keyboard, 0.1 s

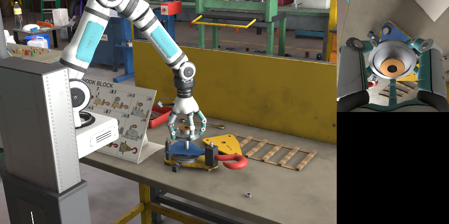R 40 708 1637, 0 100 0, 81 0 58, 96, tips 0 -59 146, 54 -18 146, 32 44 146, -32 44 146, -53 -18 146. Base. Camera 833, -1 35 94, 100 4 0

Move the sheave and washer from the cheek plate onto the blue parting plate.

> f2 x15
